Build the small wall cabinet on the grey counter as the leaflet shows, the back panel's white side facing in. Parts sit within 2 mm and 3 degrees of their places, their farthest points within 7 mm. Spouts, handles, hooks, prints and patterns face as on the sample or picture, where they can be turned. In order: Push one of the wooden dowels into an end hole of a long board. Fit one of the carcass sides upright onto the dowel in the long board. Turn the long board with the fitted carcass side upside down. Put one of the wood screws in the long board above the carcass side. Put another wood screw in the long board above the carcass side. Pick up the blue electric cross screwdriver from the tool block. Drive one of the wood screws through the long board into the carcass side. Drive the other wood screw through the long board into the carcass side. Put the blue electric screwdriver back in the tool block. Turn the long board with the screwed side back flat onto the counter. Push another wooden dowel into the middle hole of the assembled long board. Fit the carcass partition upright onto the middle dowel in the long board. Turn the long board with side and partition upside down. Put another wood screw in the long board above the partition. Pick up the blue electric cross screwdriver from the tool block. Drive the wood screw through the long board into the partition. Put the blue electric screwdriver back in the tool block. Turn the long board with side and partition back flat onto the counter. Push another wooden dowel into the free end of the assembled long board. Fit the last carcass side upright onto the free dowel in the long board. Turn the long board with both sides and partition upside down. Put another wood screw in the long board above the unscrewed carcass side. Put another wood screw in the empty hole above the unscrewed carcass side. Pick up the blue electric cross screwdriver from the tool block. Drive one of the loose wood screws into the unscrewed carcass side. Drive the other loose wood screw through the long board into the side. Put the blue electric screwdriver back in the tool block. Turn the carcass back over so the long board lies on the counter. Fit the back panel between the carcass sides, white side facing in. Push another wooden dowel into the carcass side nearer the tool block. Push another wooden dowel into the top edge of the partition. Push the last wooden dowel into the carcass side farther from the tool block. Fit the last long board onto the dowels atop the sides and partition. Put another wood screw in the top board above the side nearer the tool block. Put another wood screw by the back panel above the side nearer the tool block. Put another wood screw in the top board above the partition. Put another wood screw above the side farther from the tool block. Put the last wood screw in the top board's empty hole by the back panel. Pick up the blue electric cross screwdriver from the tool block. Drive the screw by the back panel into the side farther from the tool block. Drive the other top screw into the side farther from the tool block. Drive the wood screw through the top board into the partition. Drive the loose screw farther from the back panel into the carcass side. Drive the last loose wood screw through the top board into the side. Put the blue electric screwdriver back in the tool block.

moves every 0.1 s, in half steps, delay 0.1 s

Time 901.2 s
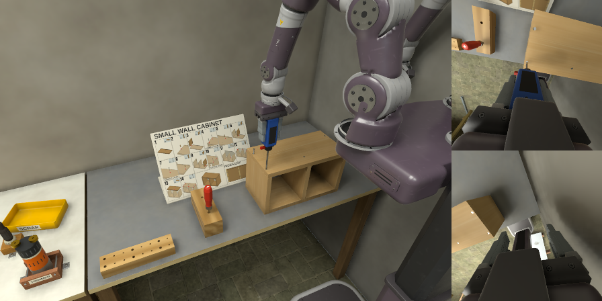C535 R657621509500600500599500517080e661508469 L535628452501600498592500539046e550508430

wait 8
L500522498
L500514498
L500498498
L500478498
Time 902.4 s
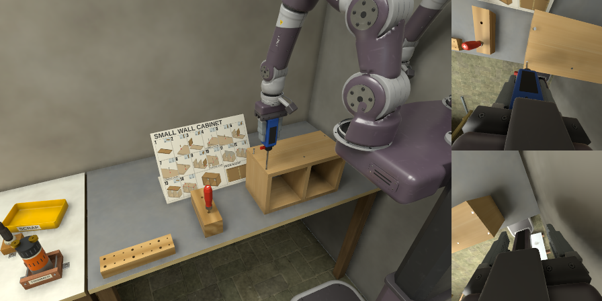C535 R657621509500600500599500517080e661508469 L535628452501600498592500538046e550507430

L497454505
L497440513
L491438529
L481444546
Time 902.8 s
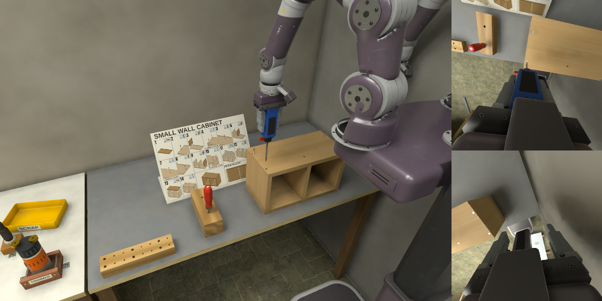C535 R656621509500600500599500517080e661508469 L534618454502600498593499537046e554502426

L472458563
L467474572500500498500
L469486572
L474496560500498500500
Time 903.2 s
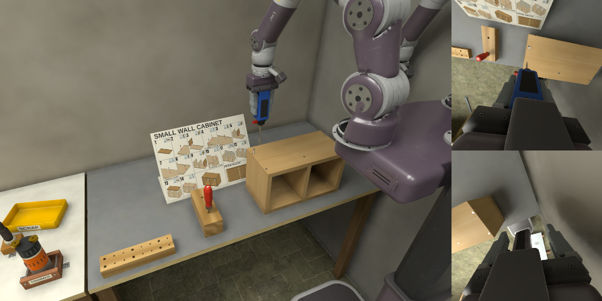C535 R656621510500600500599500517080e661508469 L527611471503600497593498537046e552503431

L483498539
L493498520
L498496507
L500496500
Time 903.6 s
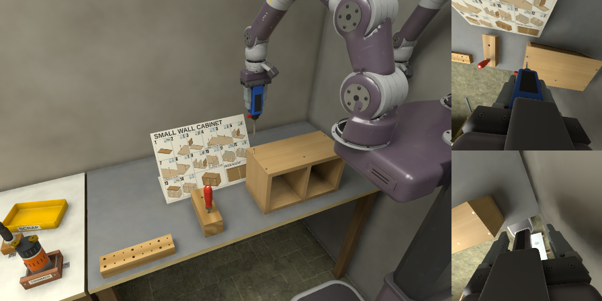C535 R656621509500600500599500517080e661508469 L525611477503600497593499538046e551506435

hold
hold
hold
hold
